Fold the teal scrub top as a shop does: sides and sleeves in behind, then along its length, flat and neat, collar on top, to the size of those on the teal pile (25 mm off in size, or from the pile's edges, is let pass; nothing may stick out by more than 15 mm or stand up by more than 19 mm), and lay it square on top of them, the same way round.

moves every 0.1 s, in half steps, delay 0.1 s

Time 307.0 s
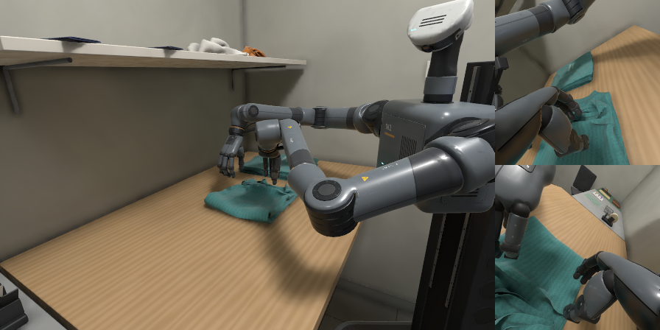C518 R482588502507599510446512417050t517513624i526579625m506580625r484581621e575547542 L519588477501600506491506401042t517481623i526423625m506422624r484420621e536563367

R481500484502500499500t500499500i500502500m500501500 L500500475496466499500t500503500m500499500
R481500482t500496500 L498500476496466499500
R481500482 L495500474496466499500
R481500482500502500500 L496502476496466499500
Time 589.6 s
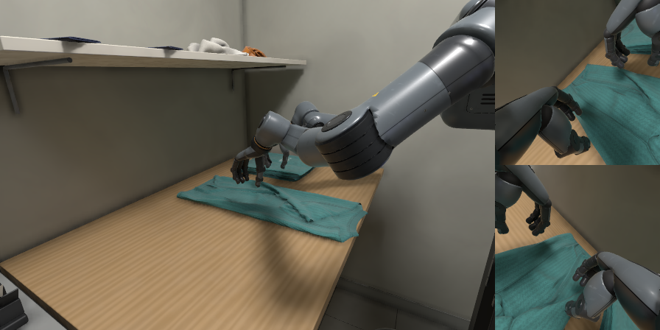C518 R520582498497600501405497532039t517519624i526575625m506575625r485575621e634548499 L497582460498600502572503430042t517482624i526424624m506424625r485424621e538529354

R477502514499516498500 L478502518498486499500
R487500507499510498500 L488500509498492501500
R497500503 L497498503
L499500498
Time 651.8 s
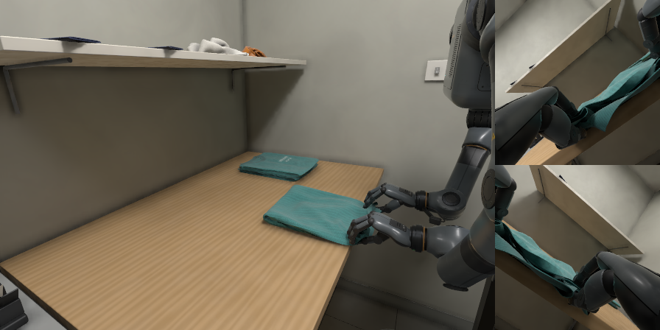C518 R597610457438568539442427536006t516533625i524556626m506554626r487548622e694541475 L569610415437567539557574465005t516466624i524445626m506444626r487452621e586539325

Rt507543477
hold
hold
Rm500483491
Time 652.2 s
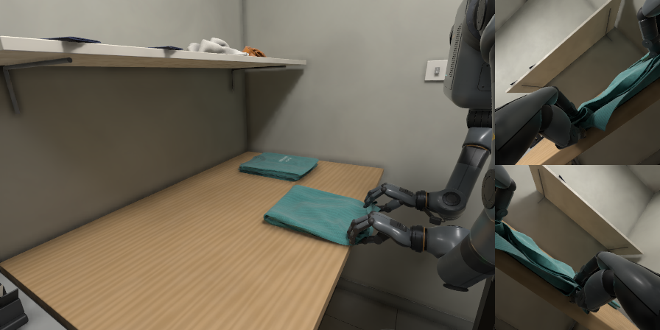C518 R597610457438568539443427536003t516536624i524556625m506554626r487549622e694541475 L569610414437567539557574465004t516465624i524445626m506444626r487451621e586539325

Ri498474487
hold
hold
hold
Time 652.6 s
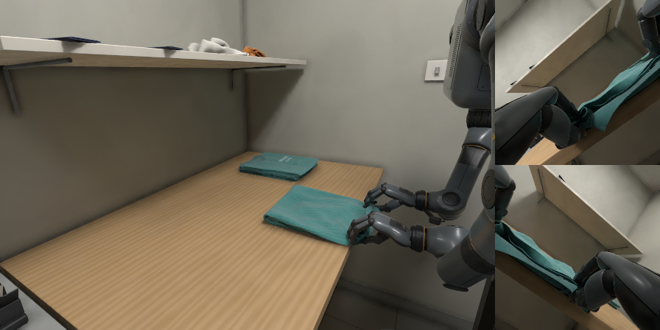C518 R597610457438568539443427536002t515536624i524556625m506554626r487549622e694541475 L569610414437567539557574465004t516466624i524445626m506444626r487451621e586539325

Rt508542477
hold
R500504500
Ri498474487r501492496
hold
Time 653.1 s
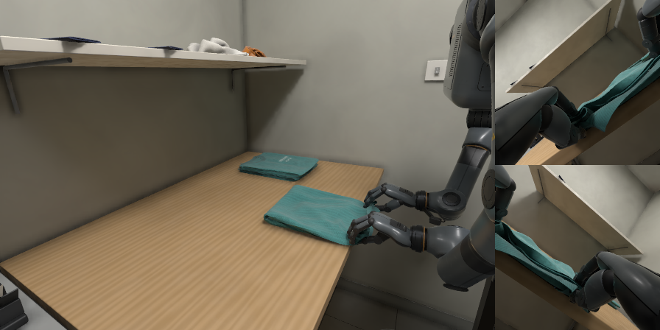C518 R597610457438568539443426536002t515536624i524556625m506554626r487549622e694541475 L569610414437567539557574465004t516466624i524445626m506444626r487451621e586539325

hold
hold
Rr500496498
hold
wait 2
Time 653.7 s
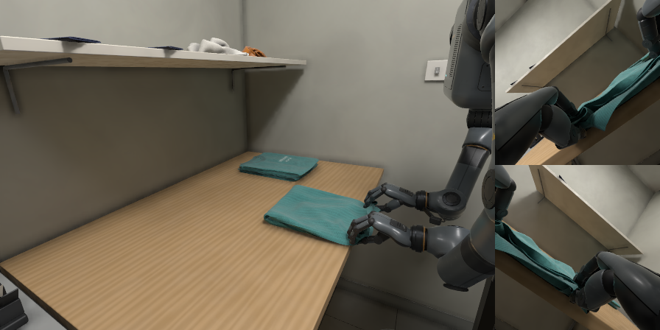C518 R597610457438568539443427536003t515536624i524556625m506554626r488546620e694541475 L570610414437567539557574465004t516465624i524445626m506444626r487451621e586539325

R502494499 L501498498
R504486499497500497500 L503490497497500497500
R504478499497500495500 L503482497497500495500
R502470499498500494500 L503472497497500495500m500516492
